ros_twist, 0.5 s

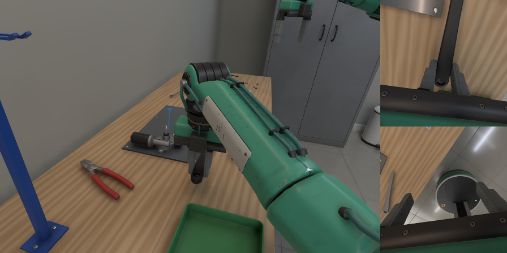R 571 87 282, 0 0 -100, 0 -100 0, 110. L 324 588 49, 1 1 -100, -69 -73 -1, 24. Camera -30 812 386, 77 -43 -48, -47 -88 3

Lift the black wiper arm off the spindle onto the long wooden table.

right_twist: {linear: {x: 0.000, y: 0.001, z: 0.000}, angular: {x: 0.00, y: 0.00, z: 0.00}}
right_gripper: {position: 0.110}
left_twist: {linear: {x: -0.038, y: 0.003, z: -0.061}, angular: {x: -0.01, y: 0.01, z: 0.11}}
left_gripper: {position: 0.046}
